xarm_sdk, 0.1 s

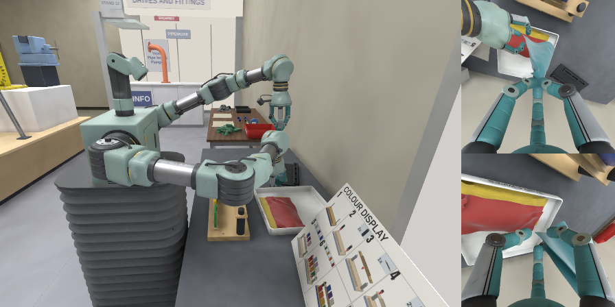R 584 -7 169, 14 48 -87, 18 85 50, 31, tips 0 -21 147, 21 13 146, -21 12 146. L 620 67 376, 7 0 -100, -71 70 -5, 0, tips 0 7 148, 6 -5 149, -7 -5 149. Base. Camera 331 -830 617, 9 93 -37, 100 -9 1
right.set_servo_cartesian([583.8, -7.1, 168.7, 150.0, 2.0, 166.8])
right.set_gripper_position(183)
right.move_thumb(0.0, -21.0, 146.6)
right.move_index(21.4, 12.6, 146.2)
right.move_middle(-20.7, 12.1, 146.4)
left.set_servo_cartesian([619.8, 67.3, 376.3, -177.1, 2.5, -134.4])
left.set_gripper_position(1)
left.move_thumb(0.0, 7.3, 148.2)
left.move_index(6.3, -5.5, 149.1)
left.move_middle(-7.2, -5.0, 148.5)
base.move(0.0, 0.0, 0.0)

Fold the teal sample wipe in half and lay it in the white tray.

right.set_servo_cartesian([583.9, -7.1, 168.7, 149.9, 2.0, 166.7])
right.set_gripper_position(135)
right.move_thumb(0.0, -16.0, 146.6)
right.move_index(18.5, 10.6, 146.2)
right.move_middle(-16.7, 9.6, 146.4)
left.set_servo_cartesian([619.8, 67.4, 376.3, -177.1, 2.5, -134.4])
left.set_gripper_position(44)
left.move_thumb(0.0, -8.5, 139.6)
left.move_index(-13.0, 7.1, 136.1)
left.move_middle(10.0, 6.1, 136.8)
